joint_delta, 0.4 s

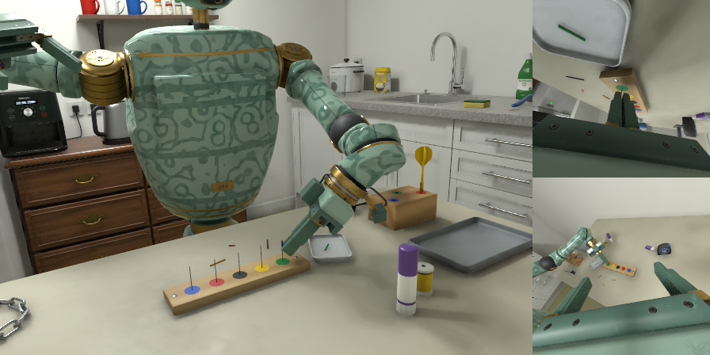R joints 64 107 -34 123 -62 57 -34, 432 -336 346, 60 59 -54, 63 -77 -14, 110. L joints 67 5 -42 54 117 -114 138, 558 -7 44, -28 -61 -74, 91 -42 0, 2. Torso joints 269. Camera 1118 -274 339, -89 37 -27, 39 92 -6

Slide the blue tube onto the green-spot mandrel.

L492496501486484513479498
